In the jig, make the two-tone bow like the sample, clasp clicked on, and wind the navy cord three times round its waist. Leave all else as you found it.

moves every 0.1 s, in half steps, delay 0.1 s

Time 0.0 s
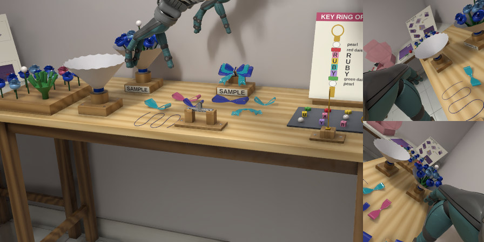C520 R525581693501600500408501539096t515488623i521606624m504606625r487607622e624495657 L476586608499600500592500461096t515512623i521394624m504394625r487393622e517513511

hold
Rm500498500
Ri498500500m500481499r500489501
Ri496500500m500456485r500458494
Ri495500500m502444462r502436467
Rm502458456r503448447
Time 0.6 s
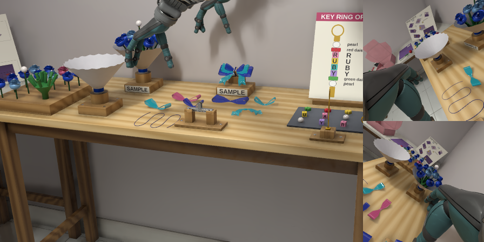C520 R525581693501600500408501539087t515488623i518605624m504573618r487578620e624495657 L476586608499600500592500461096t515512623i521394624m504394625r487393622e517513511

Ri498500500m502482468r502477457
Rm501496486r501496478
Rm500499494r500499493
Rm500500496r500500495
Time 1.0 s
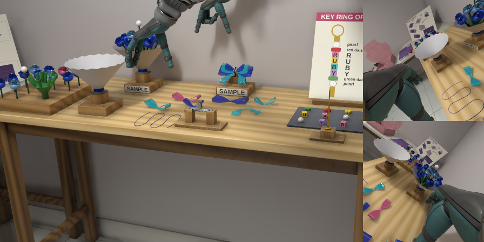C520 R525581693501600500408501539072t515488623i516605624m506544578r490540571e624495657 L476586608499600500592500461096t515512623i521394624m504394625r487393622e517513511

Rm500500497r500501496 B500504497
B500514488
B500527477
B500540466
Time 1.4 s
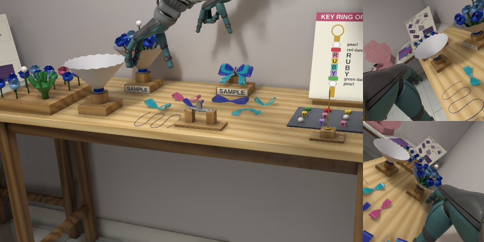C520 R526581691501600500409501541072t515488623i516605624m506544575r490540566e625495654 L475586607499600500591501458096t515512623i521394624m504394625r487393622e515513510

B498551457
B496559450
B494563447
B492562447
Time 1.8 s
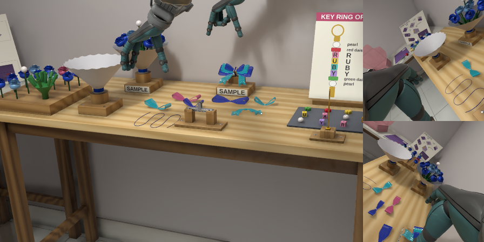C520 R535581674501600500415501553072t515488623i516605624m506544575r490540566e627495628 L473586597499600500585500447096t515512623i521394624m504394625r487393622e501513498

B490559449
B489552454
B489543461
B490531471
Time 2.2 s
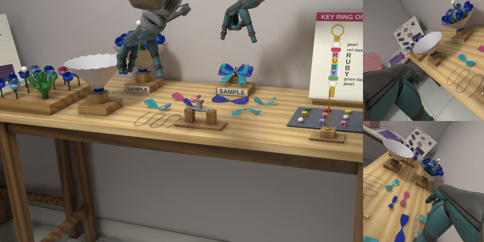C520 R544581652500600499424501565072t515488623i516605624m506544575r490540566e628495592 L472586586499600500576500435096t515512623i521394624m504394625r487393622e484513483

B494519483
hold
hold
hold
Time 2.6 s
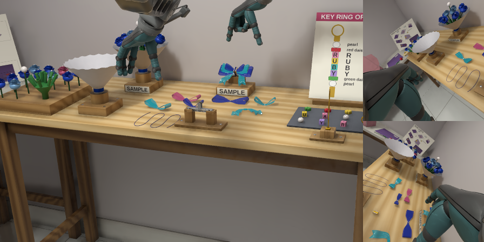C520 R546581646500600500427500568072t515488623i516605624m506544575r490540566e628495578 L471586582499600500573501432096t515512623i521394624m504394625r487393622e478513477

hold
hold
hold
hold
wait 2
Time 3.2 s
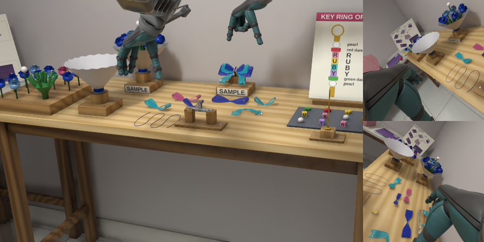C520 R547581646500600500427501568072t515488623i516605624m506544575r490540566e628495579 L472586583499600500573500432096t515512623i521394624m504394625r487393622e478513478

R500498500e504506499 L500498500e498510498
Re506510499 Le497516495
Re508514500 Le497520495
Re508514500 Le497522495
Re510518500 Le497526495
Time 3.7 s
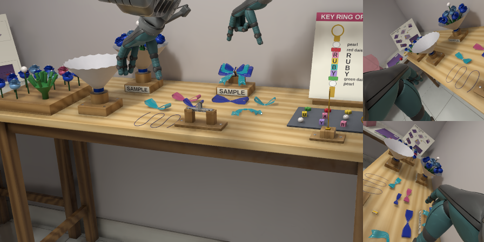C520 R547581646500600500427501568072t515488623i516605624m506544575r490540566e629497578 L472586582499600500573501432096t515512623i521394624m504394625r487393622e477516477

Re510518500 Le497528495
Re512520500 Le497530495
Re512524500 Le497534495
Re512526500 Le495538495
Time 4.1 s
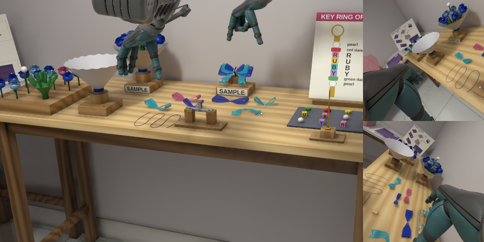C520 R547581646500600500427501568072t515488623i516605624m506544575r490540566e631501578 L472585583499600500573501432096t515512623i521394624m504394625r487393622e477522476

Re514528501 Le495540497
Re514528503 L500498502e496542497
R500498500e514528503 Le496542499
Re512528502 Le496542499
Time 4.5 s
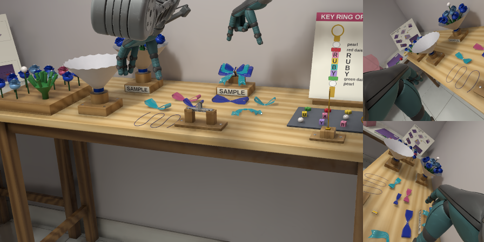C520 R546581646500600500427500568072t515488623i516605624m506544575r490540566e634507579 L472585582499600500573501432096t515512623i521394624m504394625r487393622e476530475

Re512530502 Le496542499
Re511530504 Le496542501
Re511530504 Le498542502
Re509530504 Le497542504
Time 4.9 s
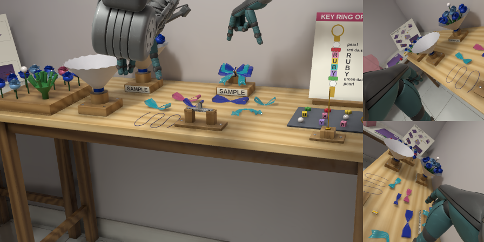C520 R547581646500600500427501568072t515488623i516605624m506544575r490540566e637513579 L472585583499600500573501432096t515512623i521394624m504394625r487393622e475539475

Re509530506 Le497542504
Re509530506 Le497542505
Re509530506 Le496542507
Re509530506 Le496542507
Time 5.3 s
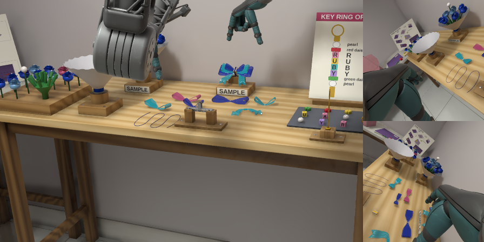C520 R547580646500600500427500568072t515488623i516605624m506544575r490540566e639520580 L472585582499600500573501432096t515512623i521394624m504394625r487393622e474549476

R500502500e507530505 Le498542510
Re507532505 Le498540510
Re505528505 Le496536509
Re505524505 Le496530507
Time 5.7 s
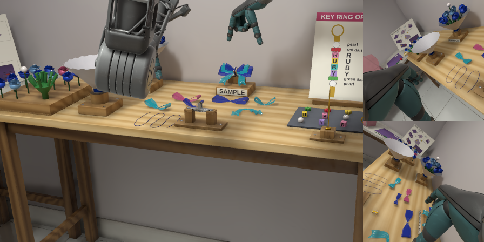C520 R547581646500600500427500568072t515488623i516605624m506544575r490540566e640526581 L472585582500600500573500432096t515512623i521394624m504394625r487393622e474557477

Re503518505 L500502500e499524506
Re504516503 Le499520506
Re502514502 Le499516506
R500502500 L498502502
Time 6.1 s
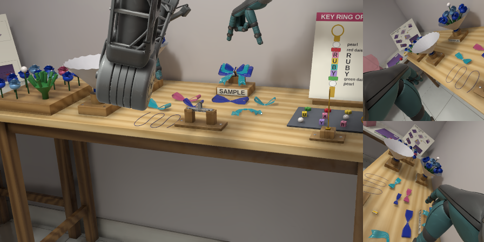C520 R547581646500600500427500568072t515488623i516605624m506544575r490540566e641531582 L472585582500600500573500432096t515512623i521394624m504394625r487393622e473563479

Re502506502 Le500508502
L500502500
hold
hold
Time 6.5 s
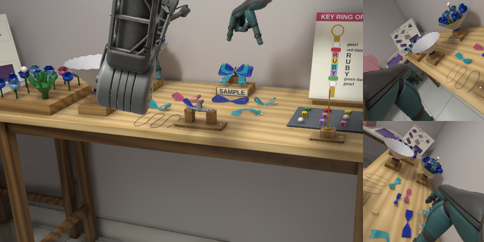C520 R547581646500600500427501568072t515488623i516605624m506544575r490540566e641532582 L472586583499600500573500432096t515512623i521394624m504394625r487393622e473565480

hold
R497510495500474500500t500508502i500493502 L464486478500512500500
R494518491500448500500t500512501i500489501 L425470456500524500500
R492520488500438500500t500511501i500488501 L405462444500530500500
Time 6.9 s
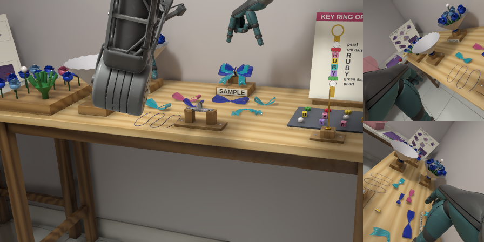C520 R546582646501600500419501558066t515491624i516602625m506544575r490540566e642530584 L467584580500600500569500428096t515512623i521394624m504394625r487393622e471564477

R494520489500438500500t500511500i500488500 L409462447500530500500
R496520491500438500500t500511500i500488500 L413464448500530500500
R494520491500438500500t500512500i500488500 L411464447500528500500
R492518488500438500500t500511500i500488500e483476556 L409464445500528500500e433442429
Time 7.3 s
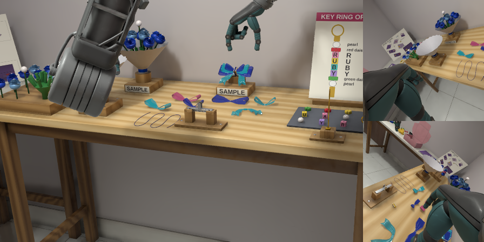C520 R545586643501600500401501516043t515506625i516585625m506544575r490540566e645518597 L448576568499600500551500414096t515512623i521394624m504394625r487393622e456558462

R494520489500438500500t500510500i500495500 L416466450500526498500
R494520489500436500500t500508500i500495500 L447476469500518498500
R494520491500436500500t500502500
R496518491500438500500t500502500 L502502500500500500500
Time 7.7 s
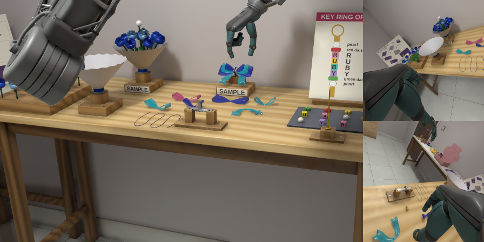C520 R543590641501600500405501470028t515518625i516577626m506544575r490540566e640514609 L433570560500600500537500407096t515512623i521394624m504394625r487393622e445547450

R496518491500438500500t500508499i500491499m500500499r500500499 L502502500
R494520489500438500500t500501500i500499500r500499500
R494520489500438500500r500500501
R494520489500438500500t500497500i499503500r500500501
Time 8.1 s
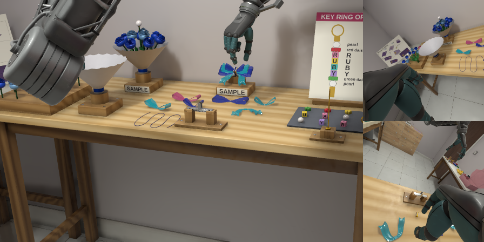C520 R542594639500600501428500430022t515521624i516572625m506544574r490540566e632513619 L434570560500600500537500407096t515512623i521394624m504394625r487393622e445547450

R492520488500438500500m500500501
R492520488500438500500
R494520491500438500500
R494520491500438498500
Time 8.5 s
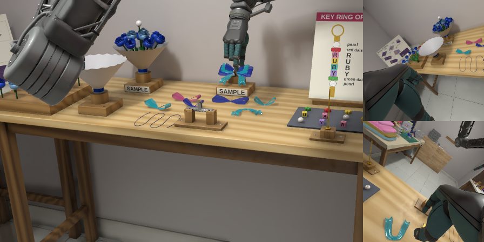C520 R541599636499600500467500406025t515519624i515574625m506544575r490540567e622523622 L434570560500600500538500407096t515512623i521394624m504394625r487393622e445547450

R492518488500438498500
R492518488500438500500
R494520489500438500500
R496520491500438498500
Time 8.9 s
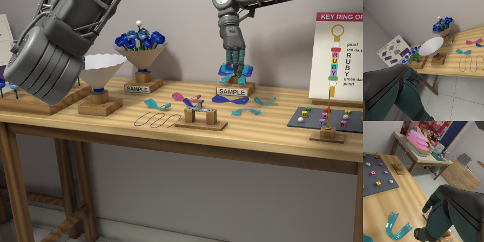C520 R540603634499600500513500401025t515519624i515574625m506544575r490540567e612531624 L434570560500600500538500407096t515512623i521394624m504394625r487393622e445547450

R494520491500438498500
R492520488500438500500e463508513
R495520487500438500500e465496520
R494518489502438500500e467488524
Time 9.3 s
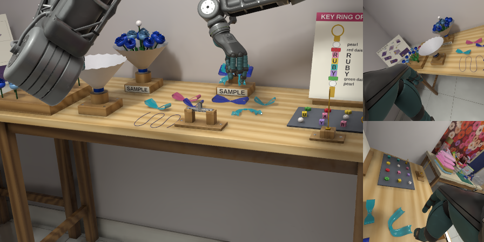C520 R539607632500600500551500414025t515519624i515574625m506544575r490540567e603534626 L434570560500600500538500407096t515512623i521394624m504394625r487393622e445547450

R494518491500438500500e467486522
R494520491500438500500e465486520
R494528491500442500500e466488518
R496552491500462500500e468504506
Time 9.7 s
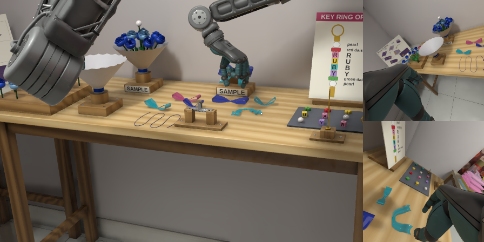C520 R537611630500600500587500451025t515519624i515574625m506544575r490540567e596532631 L434570560500600500538500407096t515512623i521394624m504394625r487393622e445547450

R499572496500482500500
R501552496500494500500
R500520498
hold
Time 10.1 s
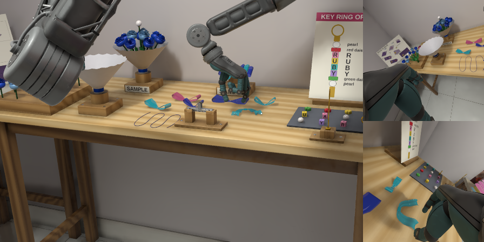C520 R537623628500600500593500464025t515519624i515574625m506544575r490540567e590534631 L434570560500600500538500407096t515512623i521394624m504394625r487393622e445547450

hold
R505518503
R509536506500502500500
R507538504
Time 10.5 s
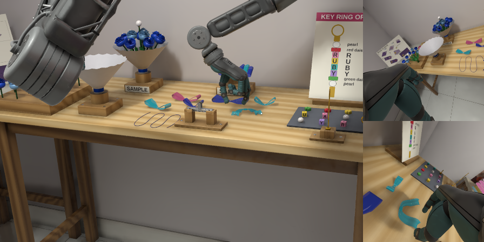C520 R538625629500600500593500463025t515519624i515574625m506544575r490540567e590534630 L434570560500600500538500407096t515512623i521394624m504394625r487393622e445547450

R504528503500502500500
R502522502
R500520500
hold
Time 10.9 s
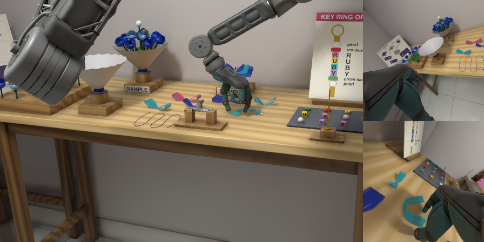C520 R538631630500600500593500462025t515519624i515574625m506544575r490540567e588537629 L434570560500600500538500407096t515512623i521394624m504394625r487393622e445547450

R500504500
hold
hold
Rt500505500i500496500
hold
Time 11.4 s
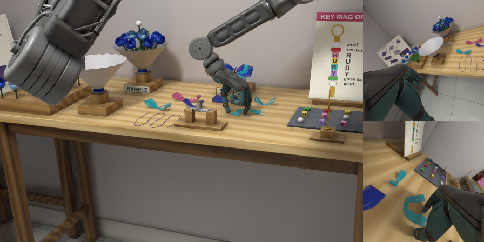C520 R538632630500600500593500462025t515519624i515574625m506544575r490540567e587538628 L434570560500600500538500407096t515512623i521394624m504394625r487393622e445547450

Rt500505500i500496500
Rt500504500i500496500
Rt500504500i500496500
Ri500496500
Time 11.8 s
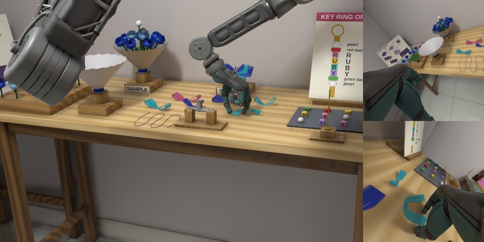C520 R538632630500600500593500462017t515525624i515570625m506544575r490540567e587538628 L434570560500600500538500407096t515512623i521394624m504394625r487393622e445547450

Rt500504500i500496500
Rt500504500i500496500
Rt500504500i500496500
Rt499500500i500499500
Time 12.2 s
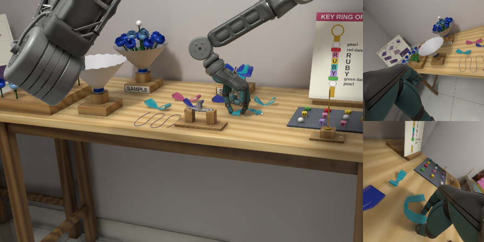C520 R538632630500600500593500462011t515529624i515566625m506544575r490540567e587538628 L434570560500600500538500407096t515512623i521394624m504394625r487393622e445547450

Rt500504499i501495499m500500499r500500499
Rt500508498i501491498m500500497r500500497
Rt501508498i501492498
Rt501509498i501491498m500500497r500500497
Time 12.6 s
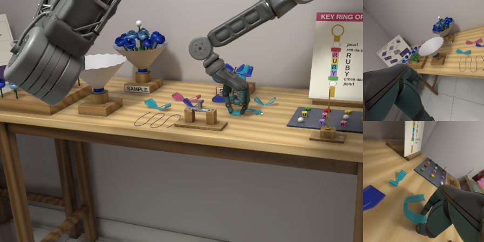C520 R538632630500600500593500462010t515529624i516564625m506544573r490540565e587537628 L434570560500600500538500407096t515512623i521394624m504394625r487393622e445547450

Rt501510498m500500497r500500497
Rm500500497r500500497
Rm500500497r500500497
hold
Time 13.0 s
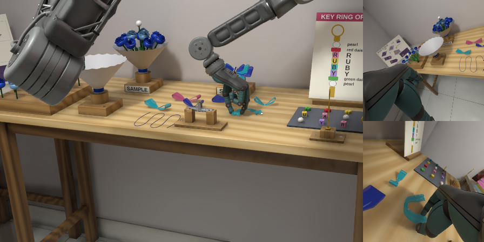C520 R538632630500600500593500462009t515530625i515564626m506544570r490540561e587537628 L434570560500600500538500407096t515512623i521394624m504394625r487393622e445547450

R500492500m500500497r500501497
R500482500
R500470500
R500462500m500500497r500501498
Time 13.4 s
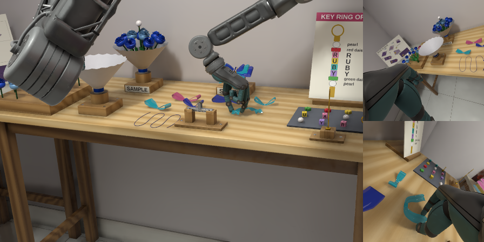C520 R538630630500600500593500462009t515530625i515564626m506544566r490541558e588537629 L434570560500600500538500407096t515512623i521394624m504394625r487393622e445547450

R500454500
R500452500
R500468500m500501498r500501499
hold
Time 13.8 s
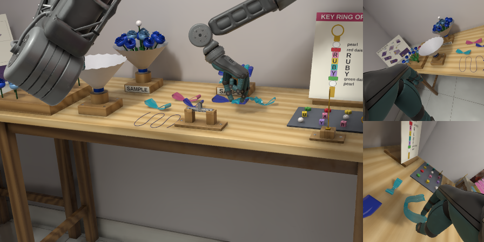C520 R538621630500600500593500462009t515530625i515564626m507544564r490542556e591533631 L434570560500600500538500407096t515512623i521394624m504394625r487393622e445547450

hold
hold
R471476482500510500500
R442452464500518500500
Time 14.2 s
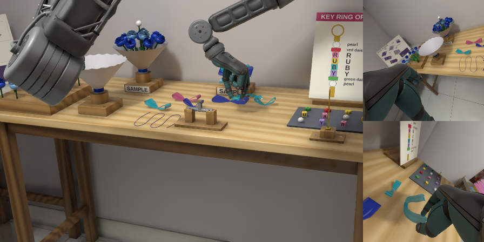C520 R538619629500600500592500461009t515530625i515564626m507545562r490543556e592533631 L434570560500600500538500407096t515512623i521394624m504394625r487393622e445547450

R426444454500522500500e459498510
R428448453498524500500e453496511
R426460452498524500500e448498506
R423478448498522500500e441504500
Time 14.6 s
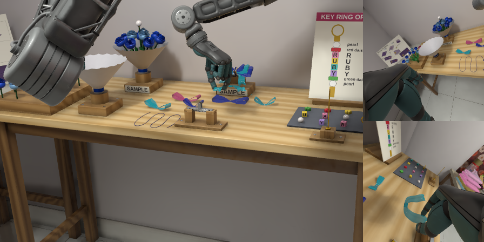C520 R523608620500600500584500447009t515530625i515564626m507545562r490543556e584533633 L434570560500600500538500407096t515512623i521394624m504394625r487393622e445547450

R419492447500522502500e436514491
R420502449500522502500
R429510455498518500500 L500500500
R444518462498514500500
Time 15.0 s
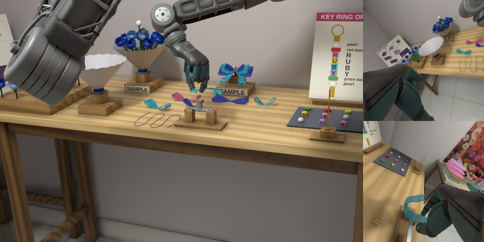C520 R506607609500600499575500434009t515530625i515564626m507545562r490543556e571536631 L434570560500600500538500407096t515512623i521394624m504394625r487393622e445547450

R462524474
R478528485
R489520494
hold
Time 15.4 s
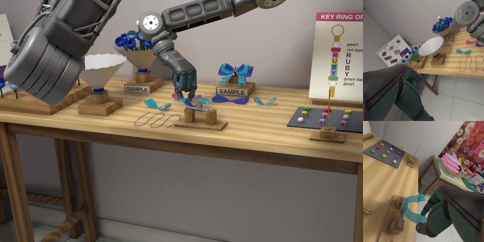C520 R498612604500600499572499430009t515530625i515564626m507545562r490543556e562539626 L434570560500600500538500407096t515512623i521394624m504394625r487393622e445547450

hold
hold
hold
R500504498502500500500
R502510498
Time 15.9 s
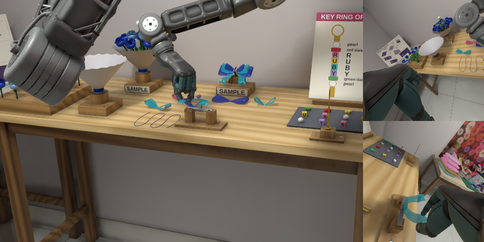C520 R498612604500600499572499430009t515530625i515564626m507545562r490543556e562540626 L434570560500600500538500407096t515512623i521394624m504394625r487393622e445547450

R502512498
R500512500
R500514500
R500516498504500499500
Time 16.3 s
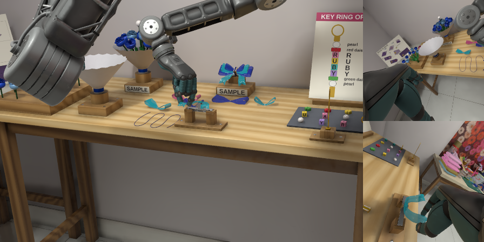C520 R498614604500600499572500430009t515530625i515564626m507545562r490543556e562540625 L434570560500600500538500407096t515512623i521394624m504394625r487393622e445547450

R497520495518500493500t502509497
R495524493533500486500
R494526491547500481500
R496524491547500481500
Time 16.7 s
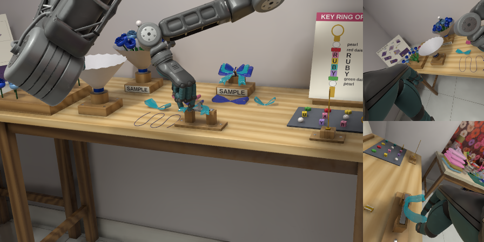C520 R498619603505599512572505431009t516530624i515564626m507545562r490543556e558541623 L434570560500600500538500407096t515512623i521394624m504394625r487393622e445547450

R497514493531500488500
hold
R502500502
hold
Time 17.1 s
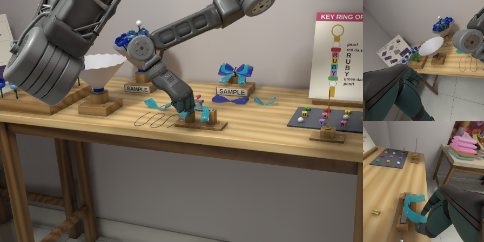C520 R498622603514593535573514433009t516530624i515564626m507545562r490543556e550543619 L434570560500600500538500407096t515512623i521394624m504394625r487393622e445547450

hold
Rt500505499i501494498
Rt500501500i500499500
Rt500498500i500502500
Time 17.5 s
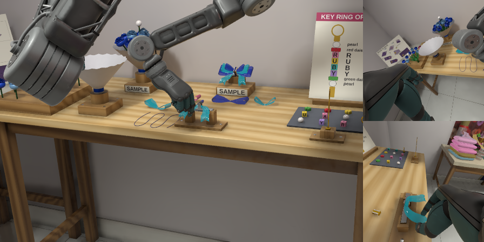C520 R498622603514593534573514433010t516530624i515564626m507545562r490543556e550543619 L434570560500600500538500407096t515512623i521394624m504394625r487393622e445547450

Rt500497500i500504500
Rt500494500i500507500m500500501r500500501
Rt500493500i500507500m500499505r500499505
Rt499495500i500504500m500499508r500497506
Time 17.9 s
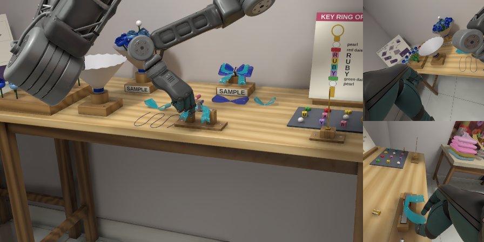C520 R498622603514593534573514433015t516527624i515568626m507545562r490543556e550543619 L434570560500600500538500407096t515512623i521394624m504394625r487393622e445547450

Rm500499508r500497507
Rm500500506r500499505
Rm500500504r500500504
hold
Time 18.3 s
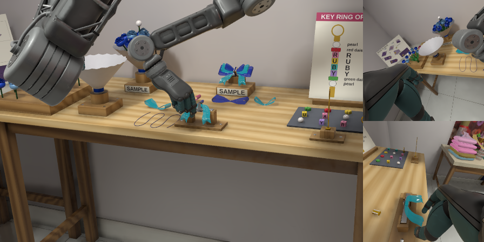C520 R498622603514593534573514433021t515522624i515572626m507544571r490540563e550543619 L434570560500600500538500407096t515512623i521394624m504394625r487393622e445547450

Rm500500502
hold
hold
R506460511498508500500t500492500i500508500
R513422529496518501500t500490500i500509500e531464549
